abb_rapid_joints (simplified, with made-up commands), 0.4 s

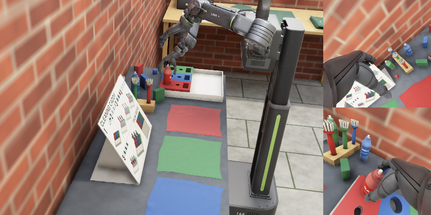R joints 95 25 -112 112 -136 56 -68, 504 28 122, -1 33 -94, 100 2 -1, 66, tips 12 -1 105, 20 78 105, 5 78 105, -8 33 54, -18 33 50. L joints -2 119 24 117 103 -64 39, 454 315 387, 0 0 -100, -100 0 0, 81, tips 13 10 103, 18 -89 104, 3 -90 105, -11 -90 102, -24 -88 86. Torso joints 760. Base. Camera 292 1920 996, 11 -86 -50, -99 -15 4
T_ROB_R: MoveAbsJ [95.2,25.3,-111.6,111.6,-136.3,56.1,-68.3], v10, fine, tool0;
T_ROB_R: g_MoveTo 66.1;
T_ROB_R: Set_thumb [12.4,-0.6,104.6];
T_ROB_R: Set_index [20.2,78.0,105.3];
T_ROB_R: Set_middle [5.1,78.1,105.5];
T_ROB_R: Set_ring [-8.3,33.1,54.2];
T_ROB_R: Set_little [-18.3,32.6,49.5];
T_ROB_L: MoveAbsJ [-2.4,119.1,24.2,116.7,102.8,-63.9,39.4], v10, fine, tool0;
T_ROB_L: g_MoveTo 80.6;
T_ROB_L: Set_thumb [12.6,10.4,103.3];
T_ROB_L: Set_index [17.7,-89.0,104.2];
T_ROB_L: Set_middle [3.4,-89.5,105.2];
T_ROB_L: Set_ring [-10.6,-90.1,102.1];
T_ROB_L: Set_little [-23.7,-87.9,85.7];
Set_torso [760.0];
Set_base [0.0,0.0,0.0];

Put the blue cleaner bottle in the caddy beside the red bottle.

T_ROB_R: MoveAbsJ [97.4,25.9,-110.6,112.7,-133.4,56.8,-69.4], v30, fine, tool0;
T_ROB_R: g_MoveTo 65.3;
T_ROB_R: Set_thumb [12.4,0.3,104.6];
T_ROB_R: Set_index [20.1,78.2,105.2];
T_ROB_R: Set_middle [5.1,78.4,105.5];
T_ROB_R: Set_ring [-8.6,33.4,54.5];
T_ROB_R: Set_little [-18.2,32.6,49.6];
T_ROB_L: MoveAbsJ [-2.3,119.0,24.2,116.7,102.8,-64.0,39.4], v10, fine, tool0;
Set_base [0.2,-0.1,0.0];
